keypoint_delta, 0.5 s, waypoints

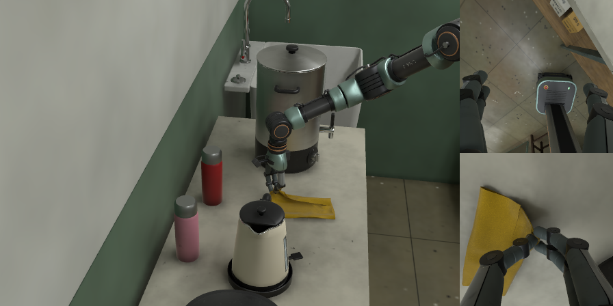R 149 1114 1606, 0 100 2, -42 -1 91, 0, tips 0 -7 145, 12 4 147, -12 4 147. L 472 1000 785, 0 100 0, -57 0 82, 126, tips 0 75 145, 12 -74 147, -12 -74 147. Camera 1161, 0 52 85, 100 0 0

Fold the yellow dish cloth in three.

R468520526506500501491500502t500513494i500490495m500490495 L500500500500500500500500500
